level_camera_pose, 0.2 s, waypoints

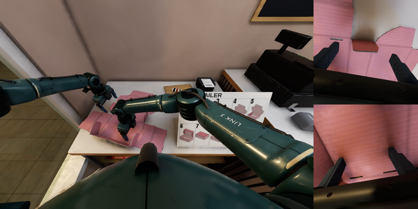R -157 560 311, 0 100 0, 29 0 96, 90. L -299 487 467, 7 98 19, 33 -20 92, 106. Base. Head -4 47. Camera 575, 0 73 69, 100 0 0
R461640328500600500529500596090 L425622367507598519533480592106 B500500500 E500500

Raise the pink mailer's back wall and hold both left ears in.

R461644328500600499529501596090 L425627368508598520533478592110
